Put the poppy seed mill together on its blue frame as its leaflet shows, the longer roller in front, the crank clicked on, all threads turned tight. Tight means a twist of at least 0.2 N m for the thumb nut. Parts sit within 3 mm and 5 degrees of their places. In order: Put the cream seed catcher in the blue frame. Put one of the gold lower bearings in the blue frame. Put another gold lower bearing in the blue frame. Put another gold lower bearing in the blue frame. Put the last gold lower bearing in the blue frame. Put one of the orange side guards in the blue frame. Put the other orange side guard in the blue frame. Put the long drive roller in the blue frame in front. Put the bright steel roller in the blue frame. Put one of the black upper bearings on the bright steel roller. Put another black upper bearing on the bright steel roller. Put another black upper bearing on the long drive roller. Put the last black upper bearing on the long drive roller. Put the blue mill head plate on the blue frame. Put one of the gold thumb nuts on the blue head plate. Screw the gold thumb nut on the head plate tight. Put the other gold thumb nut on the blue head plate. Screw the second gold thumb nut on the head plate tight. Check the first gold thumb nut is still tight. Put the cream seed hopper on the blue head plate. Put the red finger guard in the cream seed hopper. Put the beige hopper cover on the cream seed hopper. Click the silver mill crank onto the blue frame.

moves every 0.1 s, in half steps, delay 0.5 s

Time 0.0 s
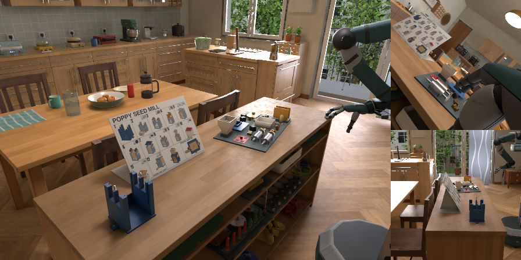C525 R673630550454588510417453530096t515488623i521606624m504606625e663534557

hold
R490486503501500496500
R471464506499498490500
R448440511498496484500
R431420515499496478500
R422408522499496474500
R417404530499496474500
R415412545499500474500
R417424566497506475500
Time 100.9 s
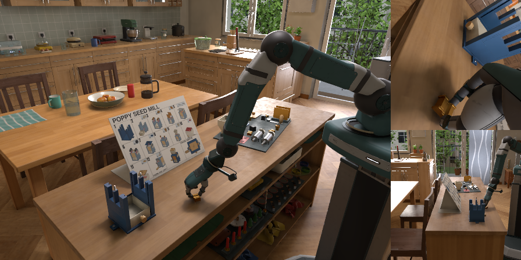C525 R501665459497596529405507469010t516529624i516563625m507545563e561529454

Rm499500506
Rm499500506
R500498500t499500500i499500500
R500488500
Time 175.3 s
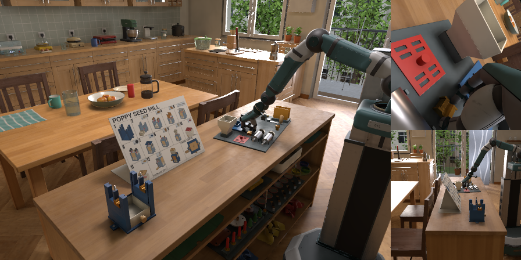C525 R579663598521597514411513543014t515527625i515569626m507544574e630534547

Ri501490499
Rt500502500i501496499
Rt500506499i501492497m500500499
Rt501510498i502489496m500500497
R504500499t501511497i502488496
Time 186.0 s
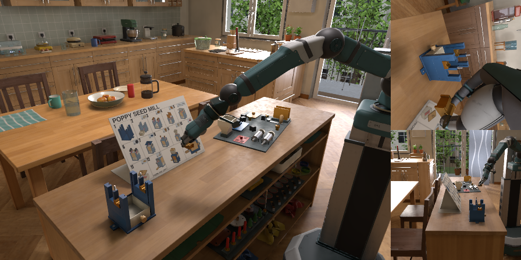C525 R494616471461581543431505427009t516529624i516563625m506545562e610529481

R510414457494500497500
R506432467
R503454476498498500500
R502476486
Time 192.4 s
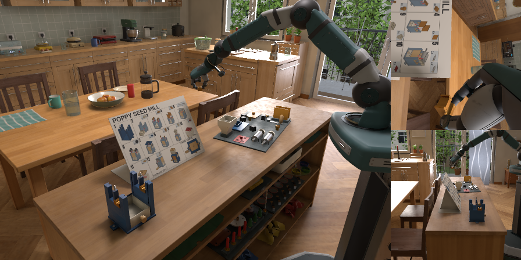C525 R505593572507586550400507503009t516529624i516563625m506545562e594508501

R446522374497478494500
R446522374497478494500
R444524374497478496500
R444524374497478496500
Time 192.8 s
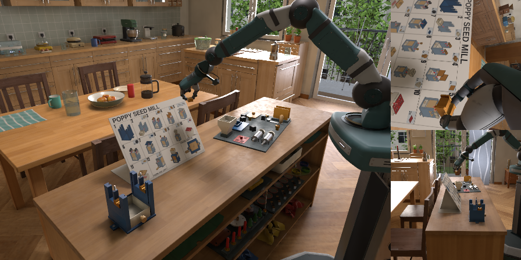C525 R493598546502587549402511486009t516529624i516563625m506545562e589507492

R446522374499478496500
R446522374499478496500
R446522374499480496500
R446522374499480494500
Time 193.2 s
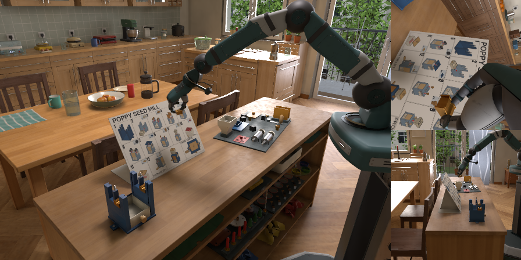C525 R481604519498588547406515469009t516529624i516563625m506545562e583509483

R446522374499480494500
R446524374499480496500
R448524376501482496500
R454528389501484496500
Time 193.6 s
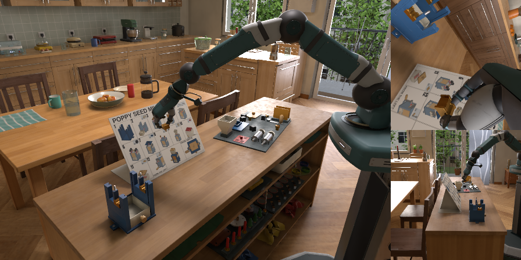C525 R469609492494589546413518454009t516529624i516563625m506545562e575516473

R462534408500488498500
R477542445500492500500
R491542479
R499526494
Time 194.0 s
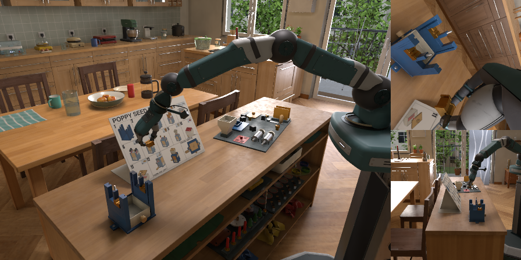C525 R457614465492589544422522441009t516529624i516563625m506545562e566529463

R500508498
hold
hold
R497498492500498500500
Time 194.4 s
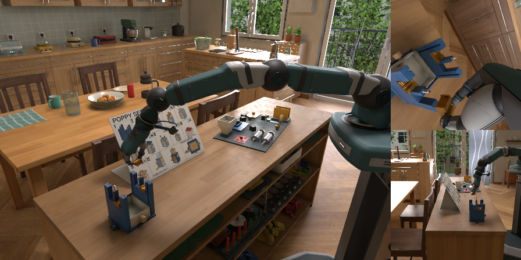C525 R450622449490589544427524435009t516530624i516563625m506545562e560549455

R496498483
R498500486
hold
hold
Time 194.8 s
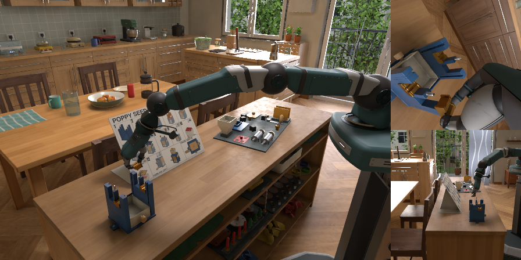C525 R450625449490590543427523435009t516530624i516563625m506545562e560552454

hold
R500508500
R500518500t502510498i501491498
R500522502
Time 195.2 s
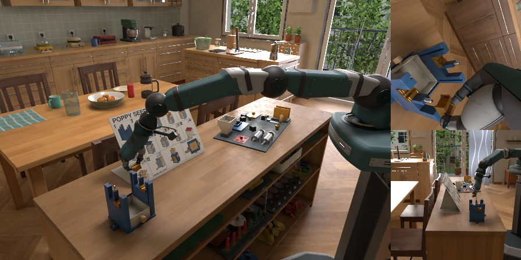C525 R449625446489590543428523435009t516530624i516563625m506545562e560554453

R500520502
R502514500
R500506500
R500502500
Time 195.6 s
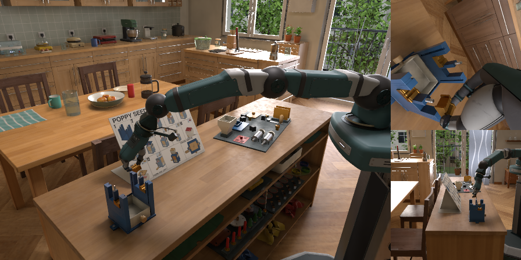C525 R449626446489590543428523435009t516530624i516563625m506545562e560555453

R502504500500500498500t499509498i501489497
R502502502
R503500504
R501500506
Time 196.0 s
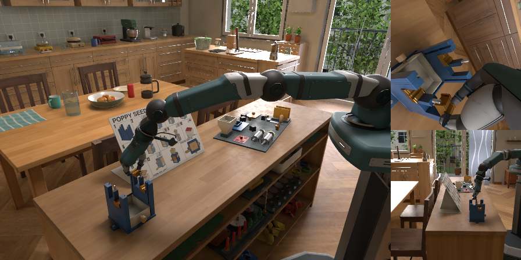C525 R449630446489590543428523435009t517530624i516564626m506545562e559557453

R497502506500500502500
R497504504499500510500
R502504502497500520500
R508506501499500526500
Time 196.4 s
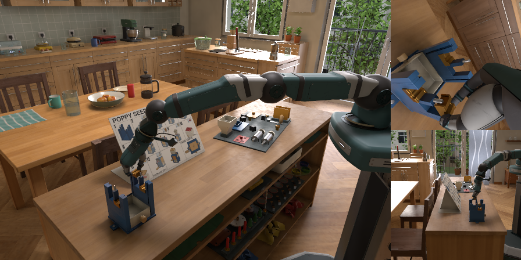C525 R449630447490590543428524435009t516530624i515563626m506545562e559559453

R508508499498500528500
R506506499497500524500
R506504499498500516500
R504502501499500508500
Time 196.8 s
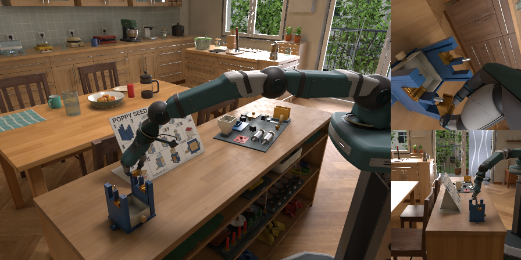C525 R449631447485589543427520435009t516530625i515563626m506545562e560555454

R502502500
hold
hold
R500490500
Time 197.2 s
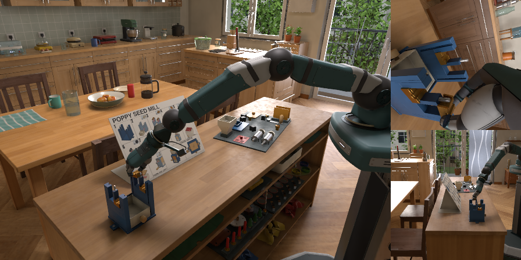C525 R450632447469586541425504434009t515530624i515563626m506545562e562541454

R500482500
R500484500
hold
hold
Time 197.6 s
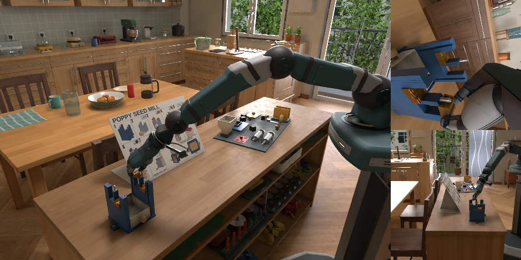C525 R450632447467585541425503434009t515530624i515563626m506545562e563540454

hold
R500498500503498496500
R498498500503498492500
R498500498503498492500
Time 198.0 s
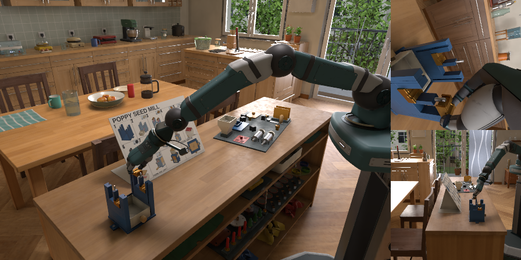C525 R450629447467585541425503434009t515530624i515563626m506545562e563538454

R498498498503498492500
R498498498503498490500
R498500500503498490500
R498500500503498492500
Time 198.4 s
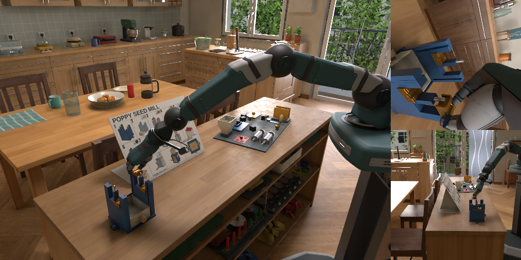C525 R450629447468585542425505434009t515530624i515563626m506545562e563538454

R496498497501498492500
R496498497501498490500
R498500500503498490500
R498500500503498490500
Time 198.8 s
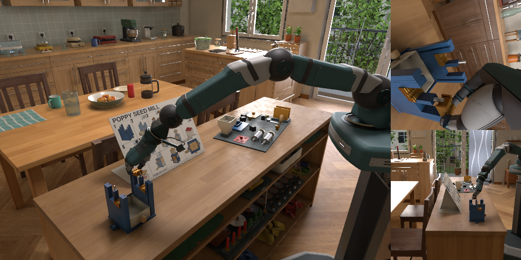C525 R450629447474586543427511433009t515530624i515563626m506545562e562541454

R498498498503498492500
hold
R500498500
R500498502500500500500
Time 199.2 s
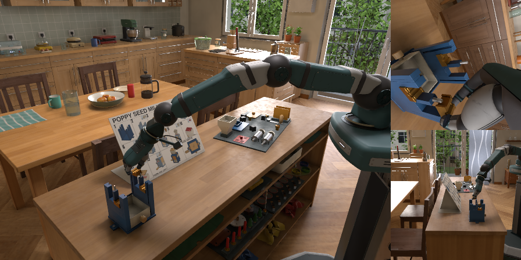C525 R449629447479587544429517432009t515530624i515563626m506545562e561546453

hold
R500500500
hold
hold
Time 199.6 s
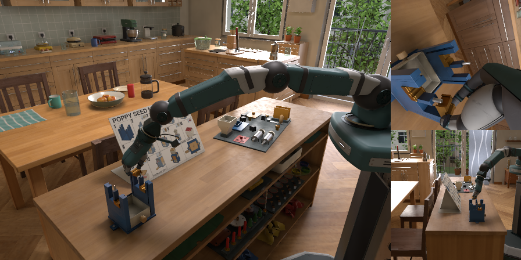C525 R449629446482587545431521431009t515530624i515563626m506545562e560550453

hold
R500502500
R500504500
R500504500
hold
R504502503
R503502504
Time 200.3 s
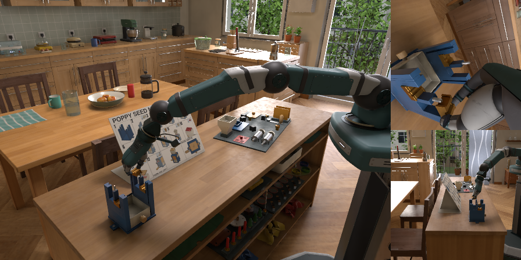C525 R449629446482587545431521431009t515530624i515563626m506545562e560551453

R499502504
R497502504
R499504504499500508500
R502504502498500518500
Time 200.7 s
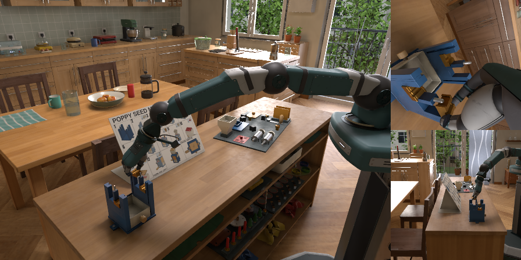C525 R449630446482587545431521431009t515530624i515563626m506545562e560551453

R506506501497500526500
R508508499496500530500
R506506499497500524500
R504504501498500516500
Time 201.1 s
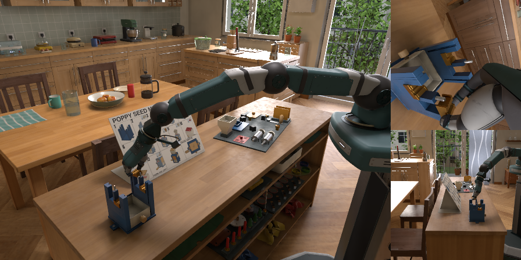C525 R449631447482587545431522431009t515530624i515563626m506545562e560551453

R504502501499500508500
hold
hold
hold
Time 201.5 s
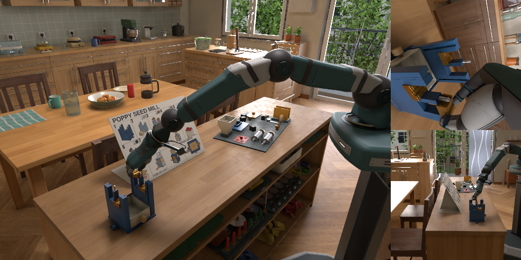C525 R450632447467584544428508431009t516530625i515563626m506545562e562541454

R500518500
R500534500
R500532500
R500520500
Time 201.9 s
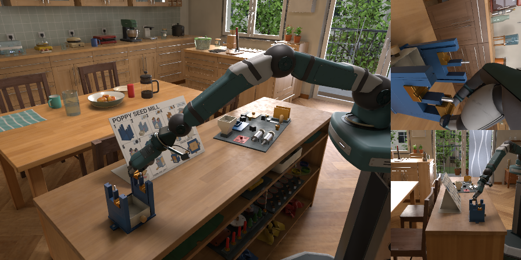C525 R450632447461581543428501431009t516530625i515563626m506545562e563539454

R500508500
R500504500
hold
hold
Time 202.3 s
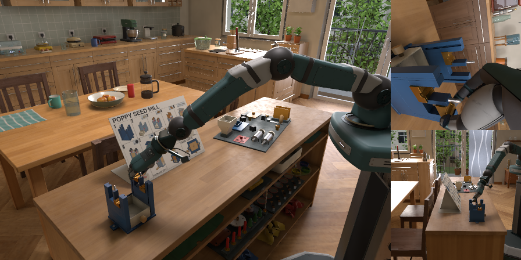C525 R450636447461581543428502431009t516530625i515563626m506545562e562541454

Rt500508498i501493498
Rt500503499i500498499
Rt500499500i500501500
Rt500497500i500503500
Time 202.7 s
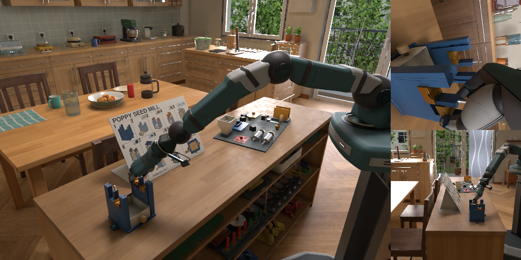C525 R450639447461581543428502431009t516530625i515563626m506545562e562543454

Rt500495500i500505500
Rt500494500i500506500m500499505
Rt500497500i500504500
Rm500499510
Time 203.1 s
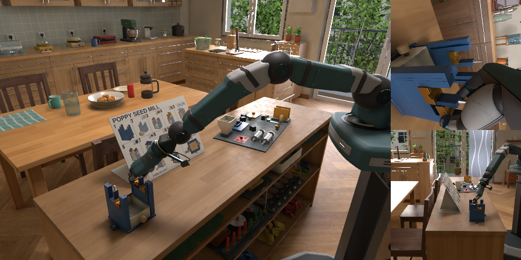C525 R450639447461582543427502431010t516529625i515564626m506545562e562543454

R502498502m500500508
R500482502m500500507
R500462502m500501508
R500440502i500499500m500500503
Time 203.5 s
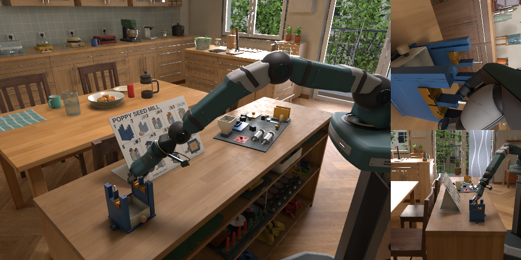C525 R450639447461582543428502431018t516523625i515569626m506544565e562543453

R500430500m500500499
R500440500
R500456500
R500476502
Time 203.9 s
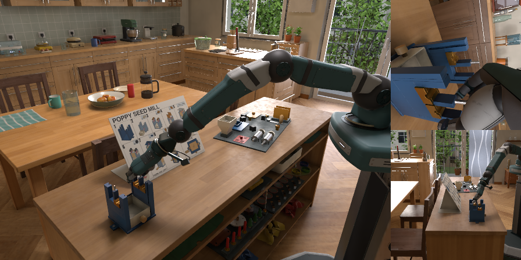C525 R450636447461581543428502431019t516523625i515570626m506543574e562542453

R500492502
hold
hold
R500472500t500498500i500503500
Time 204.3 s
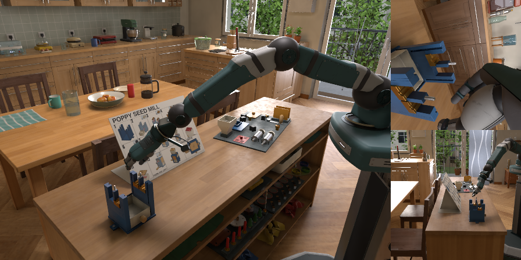C525 R450623447461581543428502431018t516523625i515570626m506543575e565534454

R501440504
R508416519498504500500i500502500
R513408542496510499500
R524426580494516497500
